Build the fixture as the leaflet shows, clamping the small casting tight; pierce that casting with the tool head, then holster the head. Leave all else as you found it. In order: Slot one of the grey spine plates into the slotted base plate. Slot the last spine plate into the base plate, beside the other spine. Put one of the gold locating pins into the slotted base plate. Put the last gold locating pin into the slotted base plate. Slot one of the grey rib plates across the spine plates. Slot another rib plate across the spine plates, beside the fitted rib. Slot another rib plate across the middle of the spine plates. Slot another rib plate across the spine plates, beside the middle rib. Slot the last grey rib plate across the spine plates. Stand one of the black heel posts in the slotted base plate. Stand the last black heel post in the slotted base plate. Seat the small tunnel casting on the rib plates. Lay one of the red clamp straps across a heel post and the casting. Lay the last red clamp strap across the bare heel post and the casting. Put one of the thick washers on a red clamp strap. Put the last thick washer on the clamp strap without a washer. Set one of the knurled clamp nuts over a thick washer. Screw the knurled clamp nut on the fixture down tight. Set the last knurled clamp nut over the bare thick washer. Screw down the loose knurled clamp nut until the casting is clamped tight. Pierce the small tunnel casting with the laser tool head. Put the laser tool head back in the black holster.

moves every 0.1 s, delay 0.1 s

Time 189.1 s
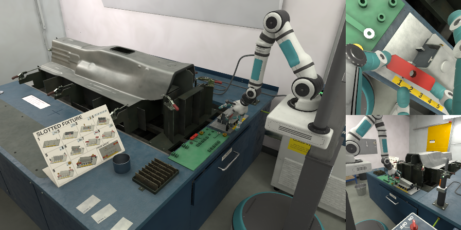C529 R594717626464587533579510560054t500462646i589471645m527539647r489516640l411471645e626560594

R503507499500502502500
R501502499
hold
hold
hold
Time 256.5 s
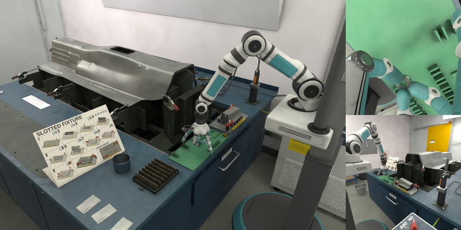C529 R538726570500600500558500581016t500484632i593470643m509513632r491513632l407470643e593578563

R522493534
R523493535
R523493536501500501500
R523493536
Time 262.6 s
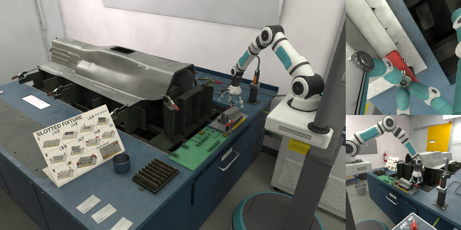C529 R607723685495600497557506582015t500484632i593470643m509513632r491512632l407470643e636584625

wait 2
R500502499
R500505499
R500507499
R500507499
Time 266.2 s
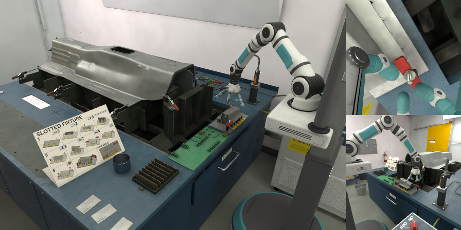C529 R602717680495600497557505582029t500478632i613463629m513518632r487518633l389464631e635579621

R471481466
R475484470499500500500
R483489479
R490493487
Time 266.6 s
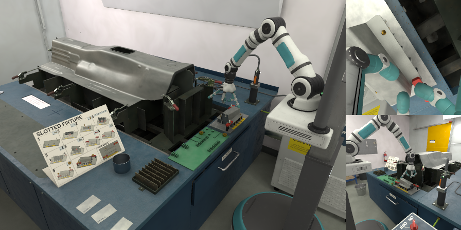C529 R590709666495600497557505582029t500478632i613463629m513518632r487518633l389464631e630571611

R496496494
hold
hold
hold
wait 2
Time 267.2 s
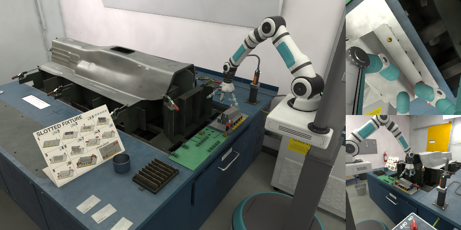C529 R588708664495600497557506582029t500478632i613463629m513518632r487518633l389464631e629570609

R501499500
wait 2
R501499500t500499501m500500501
Rt500492507m504506507r496507507
Rt500476514m517523516r483523516
Rt500451515m529541515r470541515
Rt500446507m530542507r470542507
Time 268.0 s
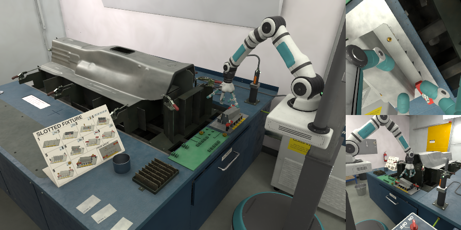C529 R588708664495600497557506582082t500452647i613463629m529540648r471540648l389464631e629570609

Rt500462500m524533498r476533498
Rt500479496
hold
Rt500496499
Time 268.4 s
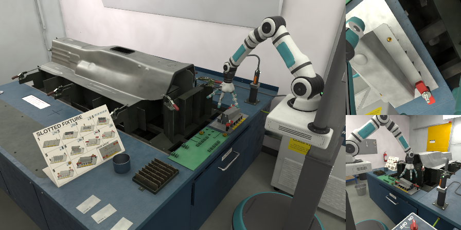C529 R588708664495600497557506582158t500411647i613463629m552572647r448572647l389464631e629570609

hold
hold
R498499495500495500500t500505500m499498500r501498500
R493499488500487500500t500509500m497495500r503496500
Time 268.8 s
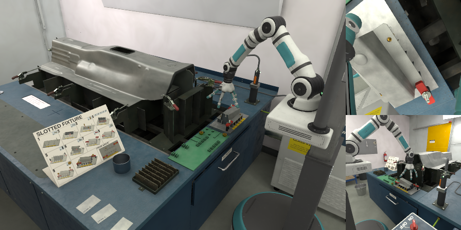C529 R588708664495600496557506582158t500410646i613463629m553573646r447572646l389464631e629570609

R485499478501475499500t500511500m495493500r505493500
R478499469501465499500t500510500m494492500r506492500
R473499463501457500500t500508500m494492500r506492500
R472499461501453500500t500506500m494492500r506492500
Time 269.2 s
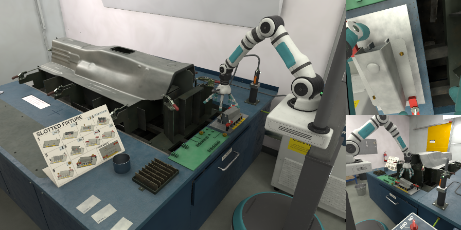C529 R580708654497600496518504598140t500423647i613463629m546564647r454564647l389464631e625569605

R472499459501453500500t500505500m494491500r506491500
R471498459501453500500t500505500m493491500r507491500
R472498459501452500500t500506500m493491500r507491500
R472499460501452501500t500507500m493491500r507491500
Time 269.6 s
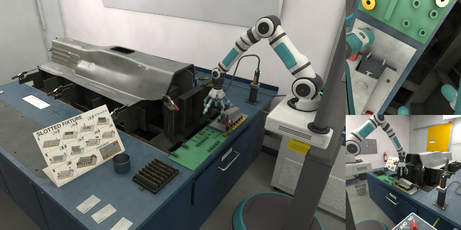C529 R568708636500600497449502586118t500431647i613463629m539553647r461553647l389464631e618567596

R471499460501452501500t500507500m493491500r507491500
R472499461501453501500t500508500m493490500r507490500
R476502465501457501500t500508500m493490500r507490500
R481508471500463501500t500508500m493490500r507490500
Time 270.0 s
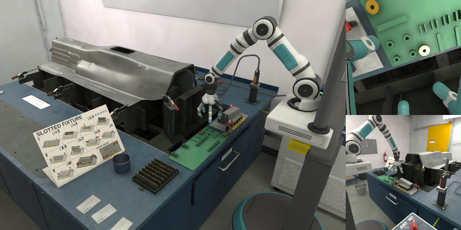C529 R554708618501600500403501524090t500441647i613463629m529540647r471540647l389464631e610567585

R488519482499477501500t500508500m493491500r507491500
R495527492t500509500m493491500r507491500
R499524498t500510500m493491500r507491500
R501516499t500511500m493490500r507490500
